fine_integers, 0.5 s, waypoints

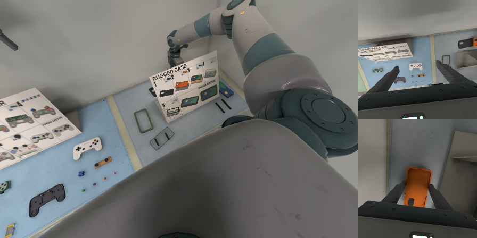R 702 -371 51, 0 0 -100, -100 2 0, 80. L 697 283 469, 0 0 -100, 0 -100 0, 128. Base. Head -32 63. Camera 111 -34 696, 38 -24 -89, -52 -85 0
70185,-37140,5123,21983,-22376,8,8041,69669,28260,46866,-31405,2,36,12800,0,0,0,-5500,11010

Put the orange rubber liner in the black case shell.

70088,-29978,3860,22736,-21665,-25,7464,69659,28338,46837,-31413,7,36,12800,-16,19,6,-5495,11004
